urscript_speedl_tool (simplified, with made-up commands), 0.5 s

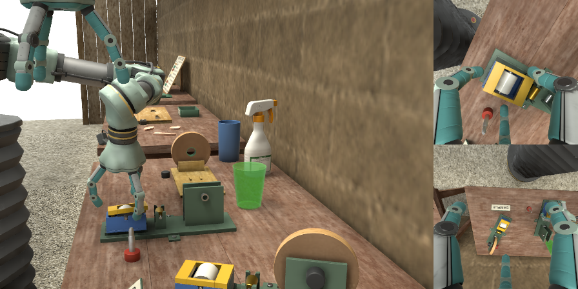R -216 46 629, 0 100 0, 28 0 96, 142, tips 0 -82 147, 71 41 147, -71 41 147. L -208 343 927, -9 97 21, 33 -17 93, 94, tips 0 51 147, 44 -26 146, -52 -34 146. Base. Camera 420, 0 23 97, 100 0 0

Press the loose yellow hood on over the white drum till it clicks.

right: speedl(in_tool([-0.001, 0.000, 0.000, 0.00, 0.00, 0.00]), a=5)
right: rq_move(0)
right: set_thumb([0.000, 0.000, 0.000])
right: set_index([0.000, 0.000, 0.000])
right: set_middle([0.000, 0.000, 0.000])
left: speedl(in_tool([-0.001, -0.009, -0.017, 0.22, -0.17, 0.00]), a=5)
left: rq_move(96)
left: set_thumb([0.000, 0.000, 0.000])
left: set_index([0.000, 0.000, 0.000])
left: set_middle([0.022, 0.021, 0.003])
set_base([0.000, 0.000, 0.000])
